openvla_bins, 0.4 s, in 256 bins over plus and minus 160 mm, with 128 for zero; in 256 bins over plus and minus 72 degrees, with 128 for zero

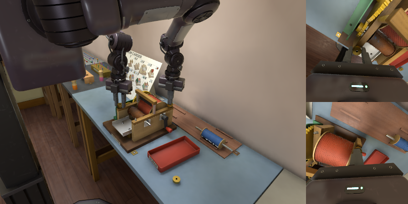R 82 -4 885, -3 87 50, 93 21 -31, 0. L -154 10 868, -4 87 49, 93 21 -30, 27. Base. Camera 1444, 4 -87 -49

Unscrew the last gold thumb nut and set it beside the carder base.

128 128 128 131 54 86 0 128 128 128 132 57 88 40 128 128 128
